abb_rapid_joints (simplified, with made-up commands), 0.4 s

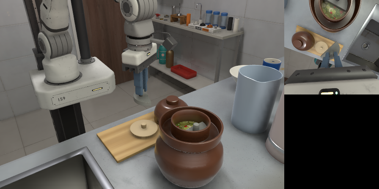R joints -15 22 102 0 57 -17, 553 131 1030, -1 -1 -100, 54 -84 0, 15. Torso joints 500. Camera 1068 -143 1336, -77 41 -49, 49 87 -4
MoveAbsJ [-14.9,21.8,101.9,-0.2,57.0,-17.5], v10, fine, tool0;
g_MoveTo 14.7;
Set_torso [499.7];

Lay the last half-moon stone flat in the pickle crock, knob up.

MoveAbsJ [-16.1,29.4,86.7,0.0,64.3,26.8], v200, fine, tool0;
g_MoveTo 0.0;
